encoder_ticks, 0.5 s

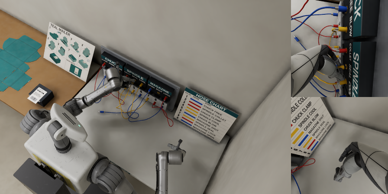R joints -5 49 -2 132 41 -81 121, 515 -386 140, 40 66 -63, 33 -75 -58, 11, tips 16 31 122, 18 71 124, 6 47 80, -11 44 72. L joints 40 11 -22 100 24 -97 165, 738 64 204, 64 -65 -40, 7 -47 88, 0, tips 18 -39 122, 19 -61 123, 7 -48 68, -11 -46 60. Torso joints 775. Base. Camera -201 -482 1715, 49 23 -84, 53 -84 8
1990,2610,2028,3548,2516,1126,3427,11,16,31,122,18,71,124,6,47,80,-11,44,72,2499,2176,1799,3184,2319,948,3923,0,18,-39,122,19,-61,123,7,-48,68,-11,-46,60,775,0,0,2048

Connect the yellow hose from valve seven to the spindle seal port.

1993,2610,2026,3545,2516,1125,3426,12,17,31,122,18,71,124,6,47,80,-11,44,71,2513,2177,1802,3153,2326,963,3912,0,22,-70,105,26,-34,103,7,-48,67,-11,-46,60,775,0,0,2048
